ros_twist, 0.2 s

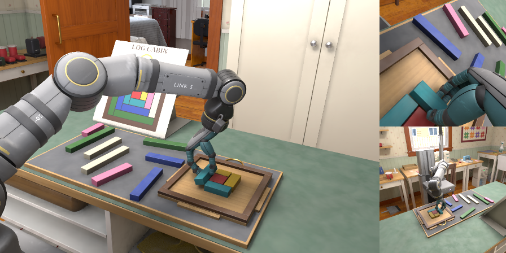R 492 -194 46, -2 -35 -94, -2 94 -35, 20, tips 14 23 105, 18 55 105, 3 56 105. Base. Camera -163 -468 466, 82 41 -39, 45 -89 4

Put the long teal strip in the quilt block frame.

twist: {linear: {x: -0.001, y: 0.000, z: -0.012}, angular: {x: -0.02, y: 0.01, z: 0.00}}
gripper: {position: 0.005}
thumb: {thumb_x: 0.000, thumb_y: 0.000, thumb_z: 0.000}
index: {index_x: 0.000, index_y: 0.000, index_z: 0.000}
middle: {middle_x: 0.000, middle_y: 0.000, middle_z: 0.000}
cmd_vel: {linear: {x: 0.000, y: 0.000}, angular: {z: 0.00}}
